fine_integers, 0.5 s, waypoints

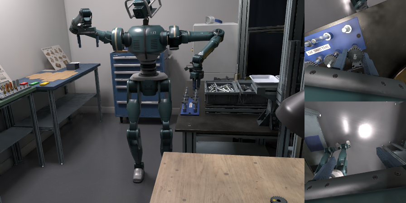R 309 -368 1227, 0 0 -100, 0 -100 0, 110. L 238 362 893, -4 -5 -100, -78 62 0, 41. Base. Camera 2158 184 1410, -95 -7 -30, -6 100 -4
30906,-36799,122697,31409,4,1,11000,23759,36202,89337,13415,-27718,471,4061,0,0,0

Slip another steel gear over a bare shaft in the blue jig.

30904,-36803,122695,31407,0,-6,11000,23767,36199,88254,13412,-27728,482,3081,18,-17,1
